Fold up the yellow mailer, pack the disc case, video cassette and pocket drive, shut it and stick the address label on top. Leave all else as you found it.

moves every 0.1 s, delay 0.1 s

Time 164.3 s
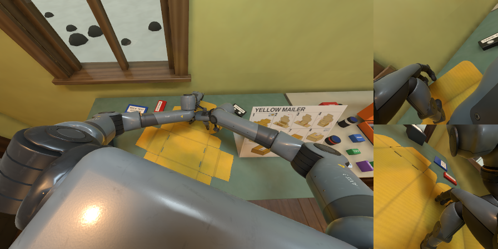C560 R520669348499600503410498543096t517489622i529606623m506608624r482607621e590586271 L517660382508598518465520409031t517484607i527417612m506456575r487460567e428598309 E521560

Li499513497
Rt502506501 Li499513496
Li499513496
Li499513497
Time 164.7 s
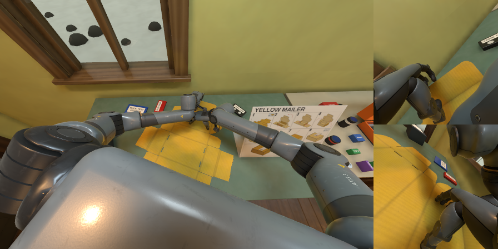C560 R520669348499600503410498543096t517489622i529606623m506608624r482607621e589586272 L517659382508598518465520409029t517484607i527420610m506456575r487460567e428598309 E521560

Rt502505501 Li499512497
Rt501503500 Li499511498
Rt501502500 Li499510499
hold
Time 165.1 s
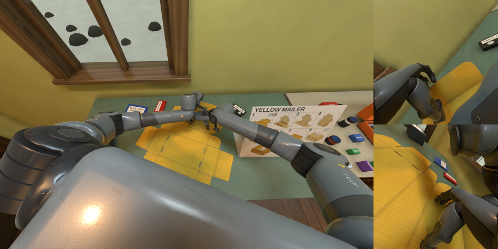C560 R520669348499600503410498543096t517489622i529606623m506609624r482607621e589586272 L517659383508598518465520409026t517484607i527425607m506456575r487460567e428598309 E521560

Li499508501
Li499507501
Rm500468502
Li499506501
hold
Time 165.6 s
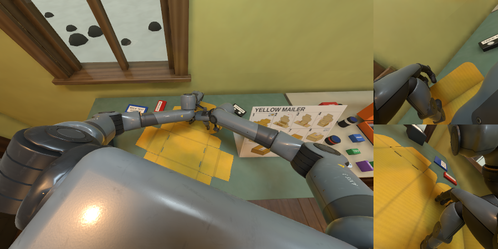C560 R520669348499600503410498543096t517489621i529606623m506608624r482607621e589586272 L517659383508598518465520409026t517484607i526426608m506456575r487460567e428598309 E521560

Li499506500
Li499506500
hold
Li499506500
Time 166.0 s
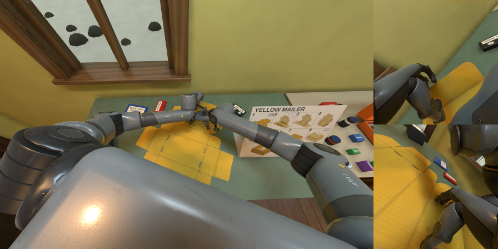C560 R520669348499600503410498543096t517489621i529606623m506608624r482607621e589586272 L517659383508598518465520409027t517484607i527425609m506456575r487460567e428598309 E521560

hold
hold
hold
hold
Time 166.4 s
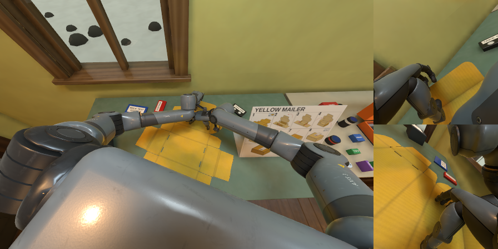C560 R520669348499600503410498543096t517489621i529606623m506608624r482607621e589586272 L517659383508598518465520409027t517484607i527423610m506456575r487460567e428598309 E521560

L504505514486500508500t500498500i500502500e519491517
L510500526474500513500t500492500i500499500e540479534
L513508529479501509500i500501499e543481529
Rt502504501 L511522527i500504498m500500498r500500499
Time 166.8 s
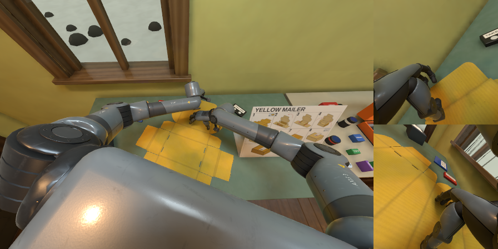C560 R520669348499600503410498543096t517488621i529606623m506608624r482607621e590586271 L519659389498600496464496407023t517479607i527424610m506456575r487460567e437594316 E521560

L503531518t500501500i500505499m500501500r500500501
L497529507t500501500i500505500m500500501r500500501
L493521497i500504501m500500501
L491511490t500503500i500504500
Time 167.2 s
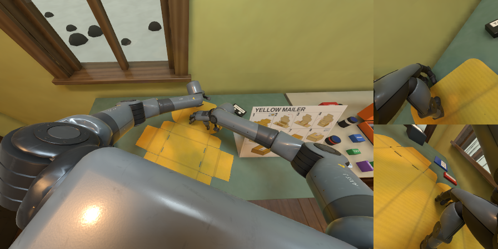C560 R520669348499600503410498543096t517489622i529606623m506608624r482607621e590586272 L519670393496600492464491407018t517477607i526429609m506456575r487460567e448593318 E521560

Rm500469503 L491498487i500505500
Rt501504501 L492489484499500501500t501491498i499510496m500500498r500500498
L492488482496500502500t502480494i498520490m500500497r500500497
L491491480492500503500t503474491i498527484m500500497r500500497
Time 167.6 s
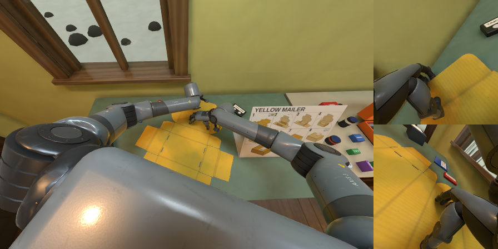C560 R520669347499600503410498543096t518489622i529606623m506608624r482607621e589586271 L516666388496600493464492407016t518474607i526428611m506456574r487460566e440594316 E521560

L491496478489500504500t502482493i498526484m500500497r500500497
L490502478488500504500t501490497i498525484m500500497r500500497e490494502
R510524495 L490505481489500503500t500496500i499516491m500500497r500500497
Rm500468502 L492505484491501503500t500497500i499511495m500500497r500500497
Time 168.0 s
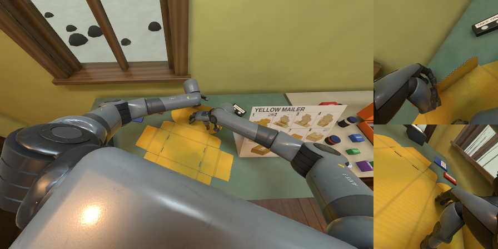C560 R520669348499600503410498543096t517489622i529606623m506608624r482607621e589586272 L513662379491598480465479409000t519460603i525441605m506456567r487460562e435592317 E521560

Rt501503501 L494504487493501503500t500499499i499506498m500500497r500500497
R511523494 L495504490494501502500t500500498i500503499m500499498
R511523494 L498502500498501500500t500501498i500501501r500499497
L502500510504500499500t499502498i500500502
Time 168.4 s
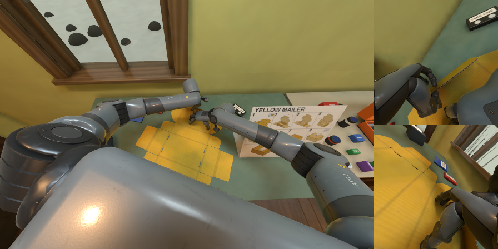C560 R520669347499600503410498543096t518488622i529606623m506607624r482607621e589586271 L511662374489596473466471411002t519466607i525438606m506456564r487460559e434591316 E521560

L503501511504500499500t499503499i500498502
Rt500503500 Lt499505502i500499501m500500501r500499500
Lt499506502i500496501m500501510r500501508
Lt499504502i500497501
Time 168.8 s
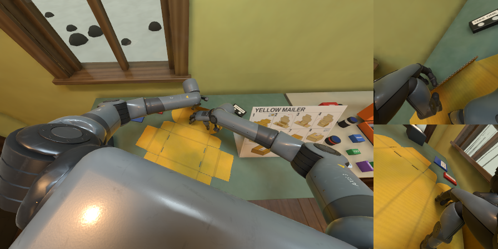C560 R520669348499600503410498543096t517488621i529606623m506608624r482607621e590587271 L512662377490597477465475410007t518469606i525437608m506455564r487458557e435592317 E521560

Lm500500509r500501508
Li500499501m500500503
Li500501500m500499503
Li500501500m500499504
L501502503
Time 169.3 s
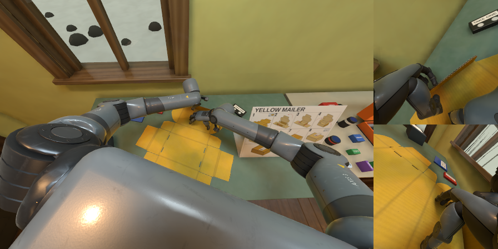C560 R520669348499600503410498543096t517489621i529606623m506608624r482607621e590587272 L512661377490597477465475410010t517472608i526434609m506457571r487460567e434592317 E521560

Lm500499505
L501504502m500499505
Rt501503501m500468501 Lm500499505
Lm500499505
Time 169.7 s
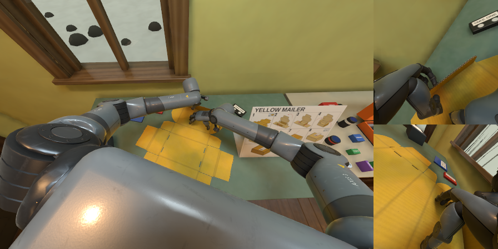C560 R520669348499600503410498543096t517489621i529606623m506608624r482607621e590587272 L512661377490597477465475410010t517473608i526434609m506457574r487460567e434591318 E521560

hold
Li500501499
hold
hold
Lm500498504
Rt501504501
hold
hold
Rm500469502
hold
Li500502500
Lm500498504
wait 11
Lm500499503
hold
hold
hold
hold
Li500501499
hold
hold
Lm500499503
hold
hold
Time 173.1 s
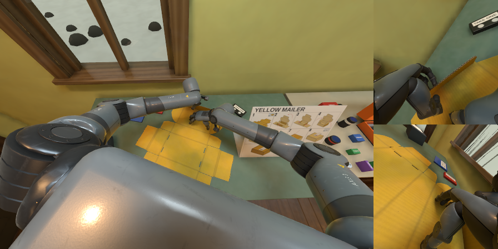C560 R520669348499600503410498543096t517489622i529606623m506608624r482607621e590587272 L512660378490597477465475410010t517472608i526435609m506456574r487460567e434591317 E521560

hold
hold
Li500501500
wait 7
Lm500499502
Li500501500
Rm500468501
hold
hold
R511518494t500514503i499491501m500484501r500496500 L498506507502500499500i500501501
R510513494t500513502i499486501m500486500r501490500 L496507512504500498500m500500503
R506510496i499486501r501488500 L493507514504500498500
R500505499i499494500m500485501r501488500 L493506513505500498500i500499500
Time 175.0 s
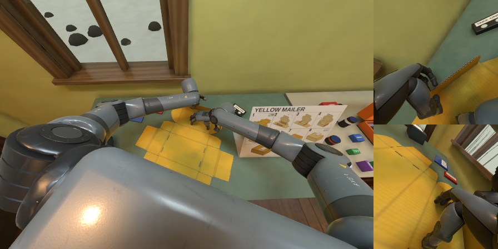C560 R521669347501600501410500543088t516496623i528597624m506605623r483600621e590586271 L511661380492598481464480409010t517472608i526436610m506456576r487460567e433591316 E521560

R500494499t500503501i500497501m500497502r500495500 L493503513506499498500i500499499
R503483495t500518501i499488501m500493502r500496500 L493502512505499497500
R508483480t502536497i498479500m500491501 L494502512505500497500m500500499
R514492463499499498500t503546491i498473498m500485500 L495502511506500498500
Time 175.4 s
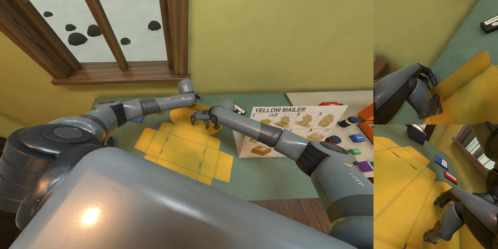C560 R521663344504600498410504544066t517509625i527587625m506597625r483591621e591584270 L507663385496599488464488407010t517472608i526435609m506456577r487460567e431592314 E521560

R519498452t500487499i501507499m500499499 L497501506m500500498
R521498448499499499500t499474502i501515500m500500499 L499500502501500499500
R521498447t498477503i501508501m500493500r501490500 L500500500m500501498
R521499447498499499500t499490500i500502500m500496500r500496500
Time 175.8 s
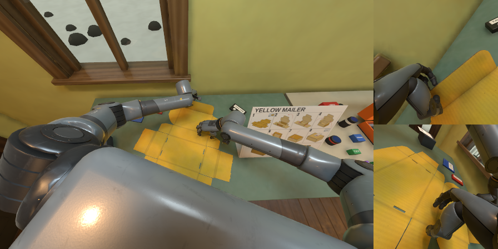C560 R529662323506600498410506542059t517512624i527586625m506590624r484590621e605582257 L506663388497600492464492407011t517473608i526435609m506456576r487460567e430592314 E521560

R521499446t500493500i500504500m500502500r500502500 Lm500501498
R521499446499498500500e523484460 Lt501499499
R521498447499498500500e520480461
R521499448499499499500
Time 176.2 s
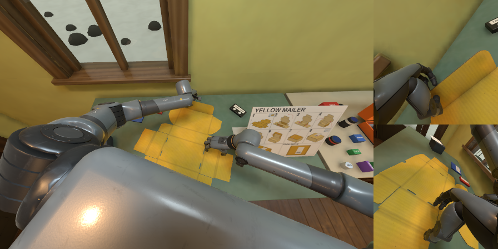C560 R539661299507600497409507541068t517505624i527589625m506589625r484589621e617577239 L506663388497600492464492407011t517473608i526435609m506456575r487460567e430592314 E521560

R519501450499499499500 Lt501498499
R516505454 L501500500
R508513465
R500519478
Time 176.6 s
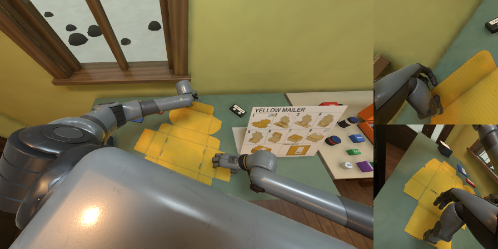C560 R546662278507600496409508540069t517504624i527589625m506590625r484590621e622569221 L507663388497600492464492407011t518473608i526435609m506456575r487460567e430592314 E521560

R498514491499500499500
Lt500497499
L499501500
hold
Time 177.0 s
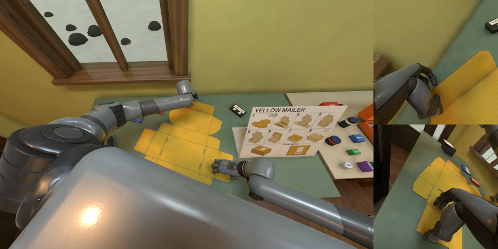C560 R546666274508600496409509540069t517504624i527589625m506590625r484590621e621572217 L507663388497600492464492407011t518473607i526435609m506456575r487460567e430592314 E521560

Lt499497499
Lt499497500
Lm500501500
L499502501
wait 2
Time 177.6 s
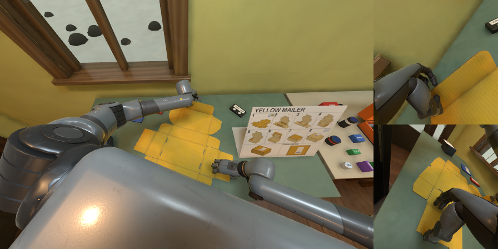C560 R546666274508600496409509540069t517504624i527589625m506590625r484590621e621572218 L506663388497600492464492407011t517473608i526435609m506456575r487460567e430592314 E521560

R497502505501497503500 L488500499501497500500t500498499i500502500
R494504508503494506500 L477499497501495500500t500500499i500505500
R495508506 L482501498500496500500m500500499
R497510502 L493503499i500505500m500499500
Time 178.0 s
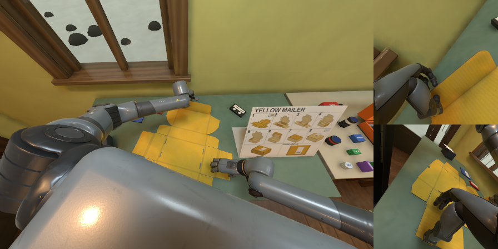C560 R544668277503600499406504535069t517504624i527589625m506589624r484590621e621571220 L501663387497600493468493405009t517473607i525438609m506457575r487460567e426592312 E521560

R501509499 L499502499i500505500
Ri500503500m500503501 L501501499i500505500m500500501
Ri500504500m500503501 L501502499t500500501i500505500
Rm500504501 L500502499i500505500
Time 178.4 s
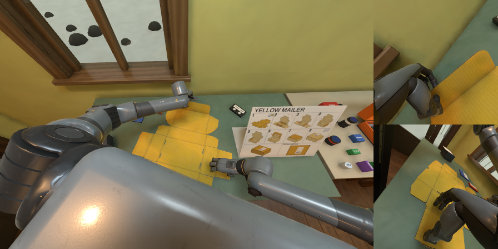C560 R543668277501600500406501535067t517504624i527588625m506588624r484590621e621572221 L500663387497600493469492405007t517473607i525444609m506456575r487460567e425593312 E521560

L499501499i500505500
Ri500505500 L499499499t500497499i500502499m500501500
Rt499499499m500505501 L499491499503500499500t501490497i500506496m500501498r500500498
L497483497506500498500t502483493i499511491m500500497r500500497
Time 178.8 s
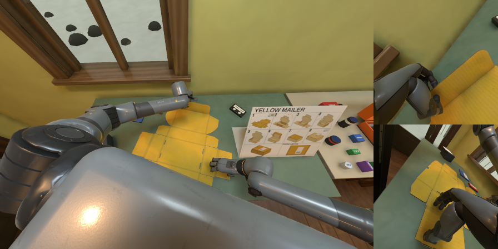C560 R543668277500600500406501535067t517504624i527588625m506588624r484590621e621572221 L500663386497600493469493405003t517472608i524449608m506456575r487460567e425593312 E521560

R502508499499498497500i501506500 L491477494508498497500t503480491i499514490r500500497
R502508500499496497500m500505501 L483476490508496497500t502480490i499511492m500500497r500500497e472495486
R502508500498493497500 L474478486508493498500t502479490i499513492m500500497r500500497e468494482
R502508500498491497500t500500501m500503502 L468481482507491498500t503479489i499514491m500500497r500500497
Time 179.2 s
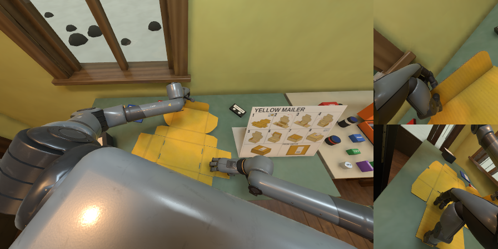C560 R543668278500600500405500530072t516503623i528592625m506592624r484590621e621571223 L495653382501600505473505404000t518470608i524452606m506455572r487460563e416592307 E521560

R503508499498491497500i500501500 L466483479506491498500t503478489i499515490m500500497r500500497
R504508498498491497500t500500501m500501502 L467484477506492499500t503478488i499515489m500500497r500500497
R505508498498491497500i500497500 L470485476505491500500
R506509498498491497500t501498500m500499502 L471487475505491500500i499515487m500500497r500499498e475488476
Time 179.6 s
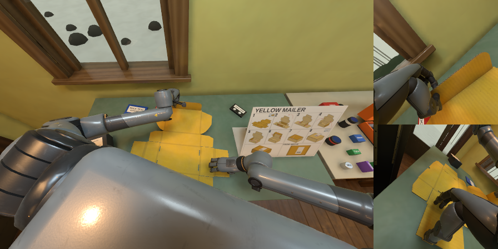C560 R544668279501600501401500517071t517506624i528593625m506594624r484590621e622568229 L481645372502599514487514402000t518468609i524453608m506455568r487460559e402589296 E521560

R506509498498490497500i500497500m500497502 L472488474505491500500
R506509498498491497500t500495499m500496501 L474489474504492501500
R506509498498493497500t500494499m500494501 L480491478503494501500i499515488m500500497r500499499
R507509498498495497500t500493499m500493501 L486493483503496501500
